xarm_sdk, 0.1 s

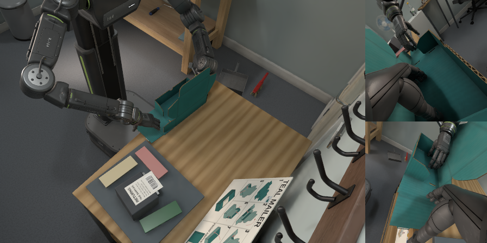R 440 -212 849, -9 -4 -99, 46 88 -8, 81, tips 12 -11 103, 18 89 104, 3 89 105, -10 90 102, -24 87 86. L 483 26 834, 0 -2 -100, -3 100 -2, 75, tips 12 4 104, 18 -83 105, 3 -83 105, -11 -84 102, -24 -84 88. Base. Camera 928 -659 1868, -31 47 -83, 77 64 7
right.set_servo_cartesian([440.3, -212.3, 849.5, -175.3, -3.6, 151.9])
right.set_gripper_position(850)
right.move_thumb(12.3, -10.7, 103.1)
right.move_index(17.8, 88.9, 104.3)
right.move_middle(3.4, 89.3, 105.3)
right.move_ring(-10.3, 89.9, 102.1)
right.move_little(-24.0, 87.5, 85.8)
left.set_servo_cartesian([483.2, 25.6, 834.0, -178.8, 0.1, -178.2])
left.set_gripper_position(788)
left.move_thumb(12.5, 4.4, 104.4)
left.move_index(18.0, -82.8, 105.5)
left.move_middle(3.3, -83.0, 105.3)
left.move_ring(-10.6, -83.7, 102.0)
left.move_little(-23.8, -83.5, 88.2)
base.move(0.0, 0.0, 0.0)

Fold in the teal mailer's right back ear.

right.set_servo_cartesian([485.7, -237.5, 855.1, -172.8, -7.7, 158.8])
right.move_index(17.8, 89.7, 103.6)
right.move_middle(3.4, 90.2, 104.8)
right.move_ring(-10.6, 89.9, 102.3)
right.move_little(-23.9, 87.5, 85.7)
left.set_servo_cartesian([483.1, 27.0, 823.5, -180.1, -0.3, -177.6])
left.set_gripper_position(779)
left.move_thumb(16.3, 1.5, 105.0)
left.move_index(17.9, -82.9, 105.3)
left.move_middle(-0.3, -86.0, 106.2)
left.move_ring(-10.5, -84.0, 101.6)
left.move_little(-23.7, -83.0, 88.4)
base.move(0.0, -0.1, 0.0)
